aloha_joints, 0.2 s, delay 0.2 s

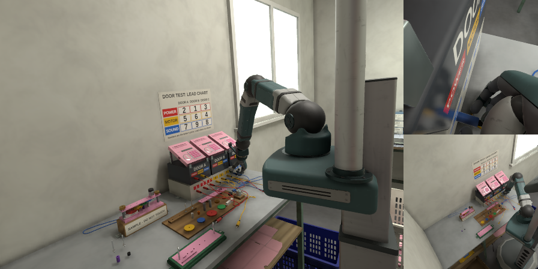R joints 42 63 91 5 82, 533 -379 32, 55 30 -78, -29 -81 -52, 13, tips 17 28 107, 17 66 107, 7 44 68. Torso joints 721. Camera -75 733 527, 58 -79 -18, -81 -57 -10
[0.735, 1.093, 1.583, 0.094, 1.424, 0.13, 0.017, 0.028, 0.107, 0.017, 0.066, 0.107, 0.007, 0.044, 0.068, 0.721]

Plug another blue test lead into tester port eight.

[0.768, 1.024, 1.666, 0.079, 1.423, 0.18, 0.017, 0.024, 0.106, 0.017, 0.070, 0.107, 0.007, 0.043, 0.073, 0.721]
